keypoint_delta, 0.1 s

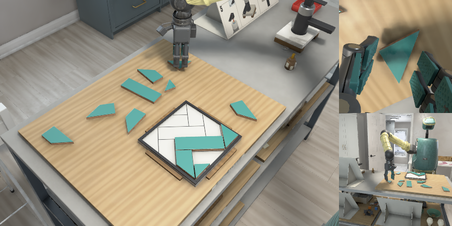R 50 754 950, 0 100 -1, -1 1 100, 56. Base. Camera 1675, 1 74 67, 100 -2 0

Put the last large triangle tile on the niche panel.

R500505500498501500500501500 B500500500
